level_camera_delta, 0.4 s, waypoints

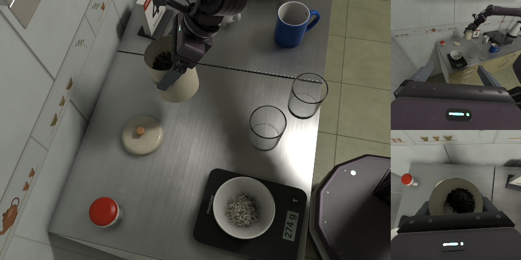R -108 636 438, -59 80 -11, -1 13 99, 96. L 369 401 -111, -71 43 56, 63 2 78, 110. Camera 813, -6 91 41, 100 7 0

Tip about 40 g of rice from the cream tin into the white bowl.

R471541540513523509490 L500501500
